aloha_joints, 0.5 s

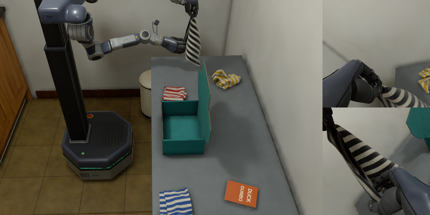R joints 99 -38 -113 80 -91 -30 139, 616 33 999, 85 46 -24, 47 -88 0, 29, tips 15 25 124, 21 69 125, 4 69 125, -13 69 122, -28 71 109. L joints -9 103 -83 52 43 -100 81, 644 -13 1194, 22 13 -97, -83 -49 -26, 0, tips 15 -41 123, 21 -55 126, 4 -54 125, -12 -48 122, -28 -51 110. Torso joints 611. Base. Camera 448 -1612 2044, 1 72 -69, 100 -2 0
[-0.152, 1.799, -1.443, 0.903, 0.745, -1.746, 1.408, 0.00, 0.015, -0.041, 0.123, 0.021, -0.055, 0.126, 0.004, -0.054, 0.125, -0.012, -0.048, 0.122, -0.028, -0.051, 0.110, 1.729, -0.663, -1.974, 1.395, -1.585, -0.525, 2.420, 0.30, 0.015, 0.025, 0.124, 0.021, 0.069, 0.125, 0.004, 0.069, 0.125, -0.013, 0.069, 0.122, -0.028, 0.071, 0.109, 0.611, 0.000, 0.000, 0.000]

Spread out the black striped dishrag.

[-0.152, 1.799, -1.443, 0.903, 0.745, -1.746, 1.408, 0.00, 0.017, -0.052, 0.119, 0.021, -0.047, 0.123, 0.004, -0.051, 0.124, -0.012, -0.048, 0.122, -0.028, -0.051, 0.110, 1.729, -0.663, -1.974, 1.395, -1.585, -0.525, 2.420, 0.19, 0.015, 0.032, 0.124, 0.021, 0.064, 0.125, 0.004, 0.065, 0.125, -0.013, 0.062, 0.122, -0.028, 0.064, 0.109, 0.611, 0.000, 0.000, 0.000]
